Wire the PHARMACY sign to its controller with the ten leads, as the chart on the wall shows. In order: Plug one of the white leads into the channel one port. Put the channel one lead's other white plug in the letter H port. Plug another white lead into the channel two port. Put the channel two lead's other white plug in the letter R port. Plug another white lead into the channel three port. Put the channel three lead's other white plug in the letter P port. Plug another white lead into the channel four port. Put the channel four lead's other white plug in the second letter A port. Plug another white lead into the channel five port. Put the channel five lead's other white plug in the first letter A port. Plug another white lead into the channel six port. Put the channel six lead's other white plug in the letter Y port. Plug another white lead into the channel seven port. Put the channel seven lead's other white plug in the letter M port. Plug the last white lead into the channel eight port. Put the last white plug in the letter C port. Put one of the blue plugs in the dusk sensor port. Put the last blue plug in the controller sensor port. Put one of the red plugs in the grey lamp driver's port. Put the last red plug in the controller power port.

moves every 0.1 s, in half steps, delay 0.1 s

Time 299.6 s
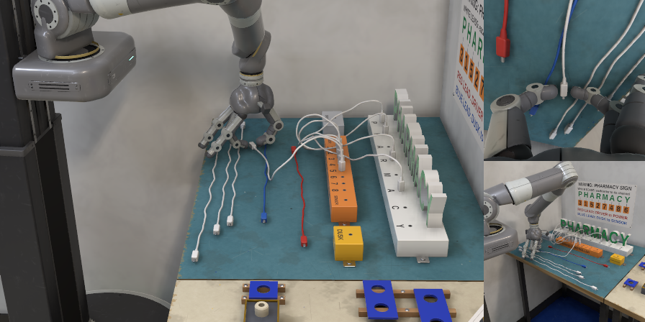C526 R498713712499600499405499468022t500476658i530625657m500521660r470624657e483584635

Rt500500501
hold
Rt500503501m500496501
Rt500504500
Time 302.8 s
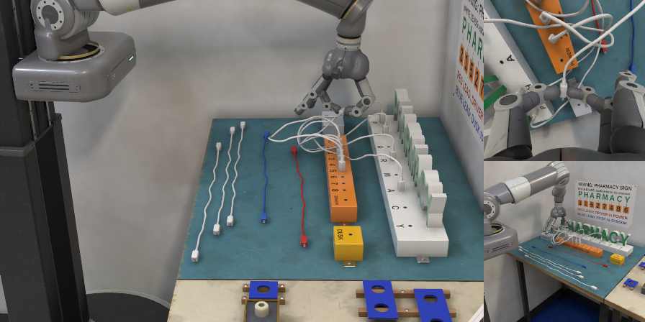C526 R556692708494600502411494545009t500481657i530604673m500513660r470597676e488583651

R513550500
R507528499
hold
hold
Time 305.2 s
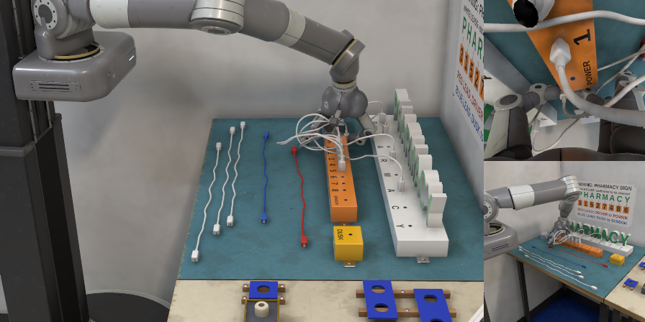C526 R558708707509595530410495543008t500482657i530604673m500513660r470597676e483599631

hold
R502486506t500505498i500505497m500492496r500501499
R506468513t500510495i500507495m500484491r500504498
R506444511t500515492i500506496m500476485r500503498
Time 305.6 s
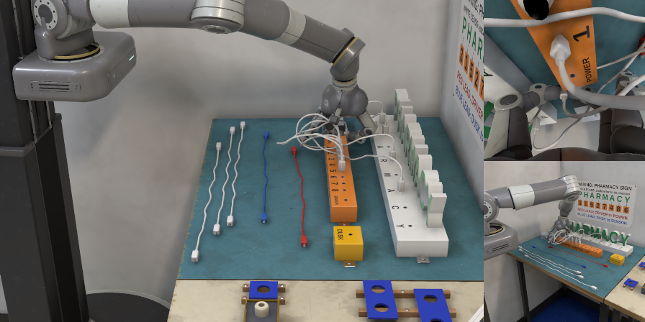C526 R559706708509595530410495543007t500482657i530606672m500512659r470597675e483598632

R502428506t500516491i500503498m500475484r500500499
R501418502t500516491i500502499r500497501
R497418500498504501500m500475483r500497501e485452494
R476428489498516504500r500497501
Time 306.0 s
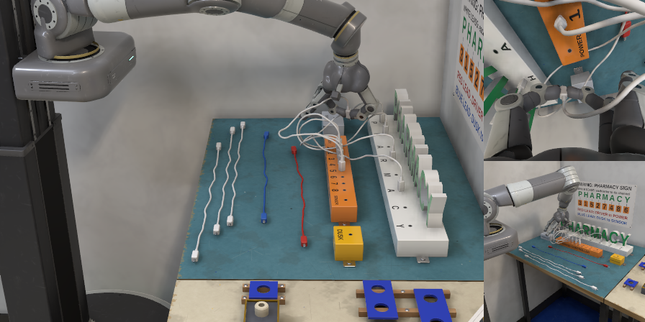C526 R559692709509595530410495543006t500483657i530608670m500512659r470598674e482589632

R450438476495528507500i500499500m500474483r500498501
R432450462495538509500
R425462457493544511500t500517490i500498501
R447474455491548512500i500494503
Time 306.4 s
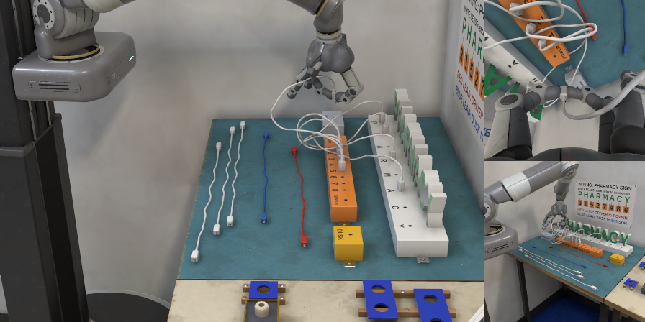C526 R548677703511596524423493564006t500483657i530607670m500512659r470595676e474571629

R481480456493548513500
R533492464493542513500i500494503
R579502474493538511500i500495503e541528539
R598508479493534511500i500495502
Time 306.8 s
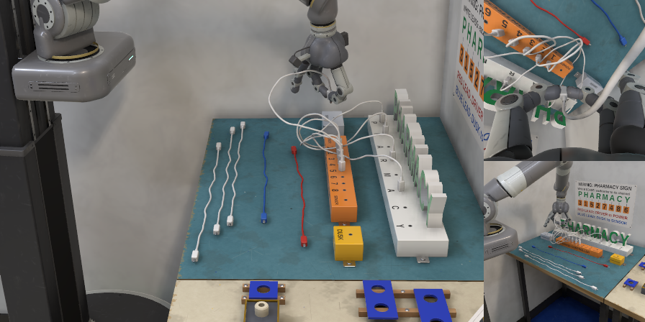C526 R548674694510598515450492586006t500483657i530601674m500512659r470595676e469559633

R601510479493532508500
R599514480494530505500e552570540
R595520481495526504500i500498501e552592530
R584538480495520504500e544594534
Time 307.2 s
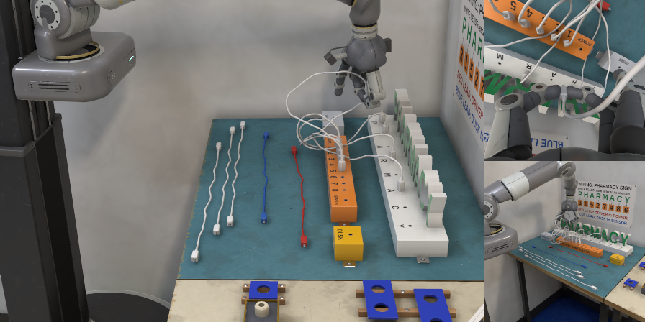C526 R567676690507599509471493595006t500483657i530596675m500512659r470595676e481572642

R566550484496514501500e538582539
R538558493
R515562496498502497500
R503556498
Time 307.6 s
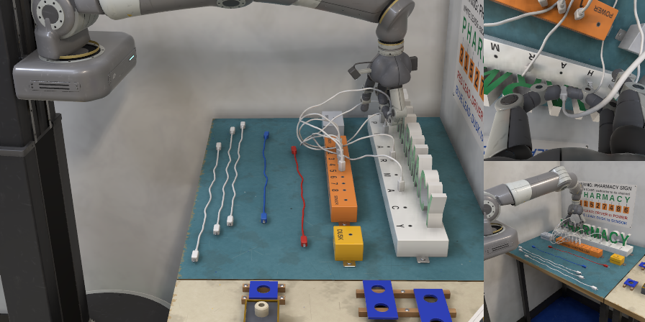C526 R582688687505600507482494598006t500483657i530595676m500512660r470595676e489590649

R500546500
R500526500
hold
R500500500
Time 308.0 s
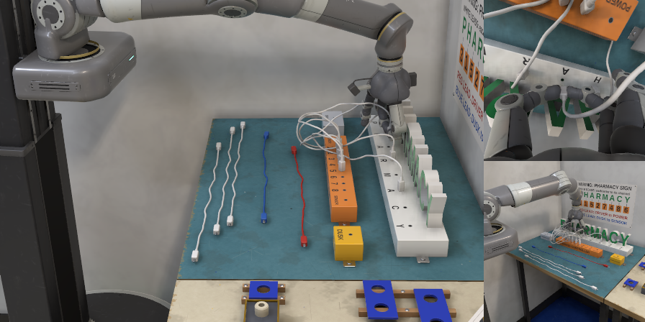C526 R582696687506600506482495598006t500483657i530595676m500512660r470595676e490595650

hold
Ri500509496r500508496
Ri500516491r500516491
Ri500516491r500516491
Ri500515490r500515490
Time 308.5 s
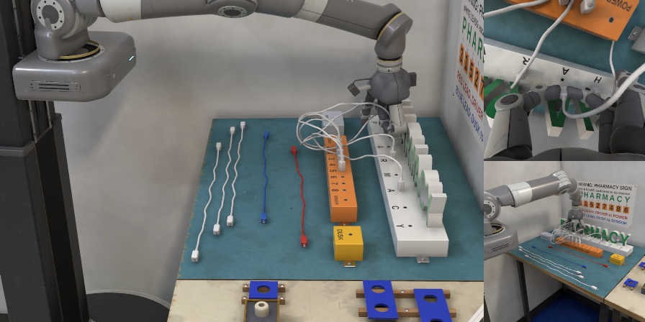C526 R582696687506600506482495598006t500483657i530603673m500512660r470602672e490595650

Ri500515489r500514490
Ri500513489r500512491
Ri500509492
Rr500505495
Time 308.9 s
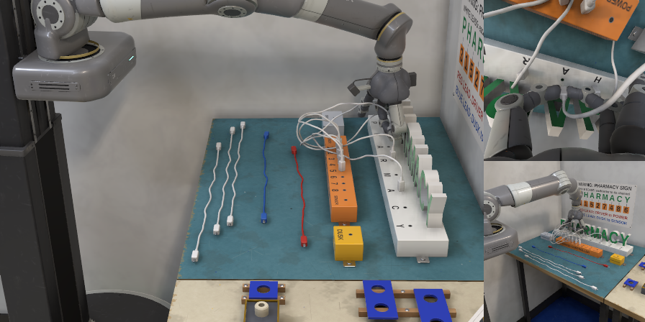C526 R582696687506600506482495598006t500483657i530621660m500512660r470621660e490595650

hold
hold
R495508491501502504500
R490516485502504506500
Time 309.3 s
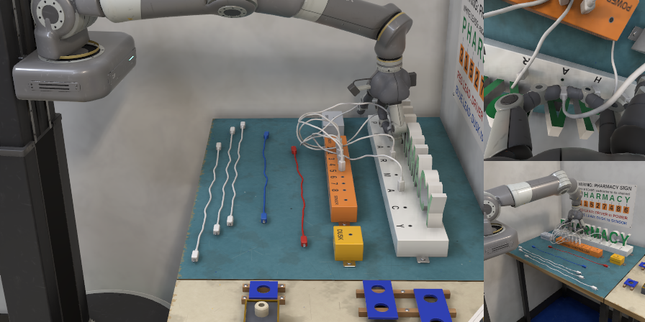C526 R582696687506600506482495598006t500483657i530626656m500512660r470625656e490595650

R495516494
R501512507501500502500
R502508516
R505504519
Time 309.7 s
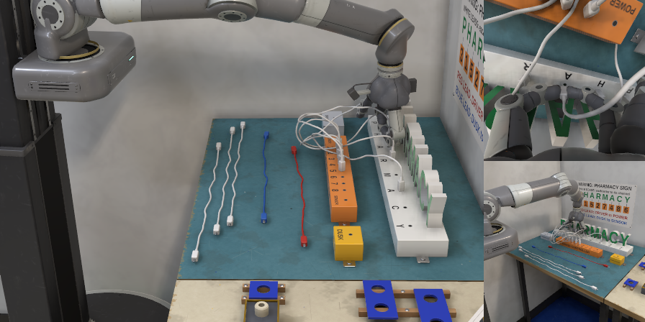C526 R581698685504600507484494598006t500483657i530626656m500512660r470626655e491598650

R504498512
R501498504
R498498494
R496500488
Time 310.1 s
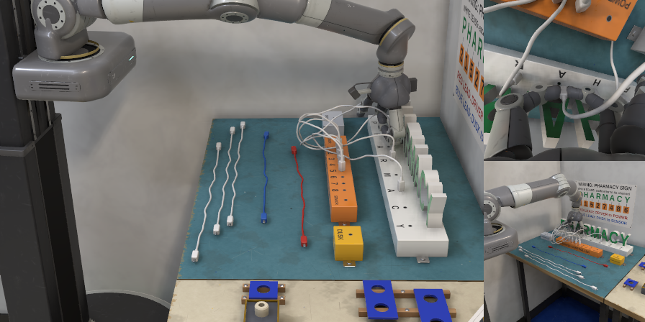C526 R582699689503600507483493598006t500483657i530626656m500512660r470626655e491599653

R497506490
R501512494
R500510497
hold
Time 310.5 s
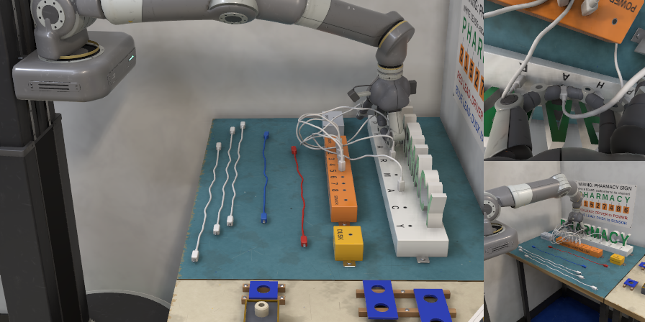C526 R581700687503600507483494598006t500483657i530626656m500512659r470626655e491599651

hold
R500512500
R500520500
R498524501
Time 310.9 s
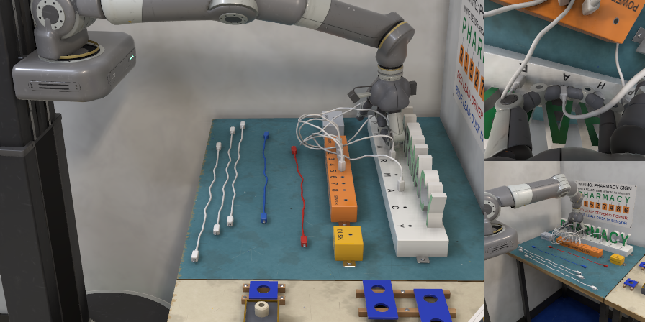C526 R581701687503600507483494598006t500483657i530626656m500512659r470626655e491599651

R498526501
R498524501
R498516501
R498506501
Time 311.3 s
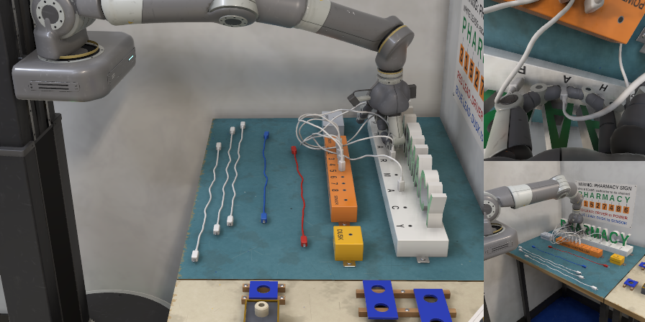C526 R581703686504600507483494598007t500483657i530626656m500513659r470626655e491600652

R498496501
R498496501
hold
hold
